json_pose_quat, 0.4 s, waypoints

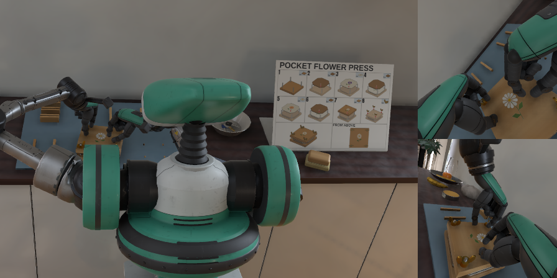R 544 161 71, 9 49 -87, 66 62 42, 0, tips 16 37 124, 16 58 125, 6 44 75, -10 40 66, -22 39 59. L 586 234 72, -1 1 -100, -94 34 1, 16, tips 15 -25 125, 15 -69 126, 6 -43 74, -10 -40 66, -21 -39 59. Base. Camera -917 218 1184, 78 -19 -60, -15 -98 12
{"right": {"position": [0.544, 0.161, 0.071], "rotation": [0.051, -0.353, -0.899, -0.253], "gripper": 0.000, "thumb": [0.016, 0.037, 0.124], "index": [0.016, 0.058, 0.125], "middle": [0.006, 0.044, 0.075], "ring": [-0.010, 0.040, 0.066], "little": [-0.022, 0.039, 0.059]}, "left": {"position": [0.586, 0.234, 0.072], "rotation": [0.001, -0.576, 0.817, 0.007], "gripper": 0.016, "thumb": [0.015, -0.025, 0.125], "index": [0.015, -0.069, 0.126], "middle": [0.006, -0.043, 0.074], "ring": [-0.010, -0.040, 0.066], "little": [-0.021, -0.039, 0.059]}, "base": [0.000, 0.000, 0.000]}

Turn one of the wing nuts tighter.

{"right": {"position": [0.545, 0.162, 0.060], "rotation": [0.053, -0.355, -0.900, -0.248], "gripper": 0.017, "thumb": [0.010, 0.018, 0.127], "middle": [0.006, 0.044, 0.074], "little": [-0.021, 0.039, 0.059]}, "left": {"position": [0.579, 0.240, 0.071], "rotation": [0.000, -0.577, 0.817, 0.007], "thumb": [0.015, -0.024, 0.125], "index": [0.015, -0.069, 0.125]}}
